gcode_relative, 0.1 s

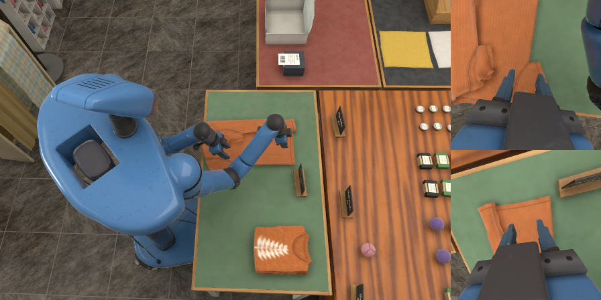R 607 -220 133, 27 -10 -96, -66 -75 -10, 45. L 364 -81 131, 31 -29 -91, -68 -73 0, 45. Base. Camera -60 -690 1699, 24 36 -90, 76 -64 -5

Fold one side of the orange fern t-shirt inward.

M100 (base) -11.6 -13.2 -0.1
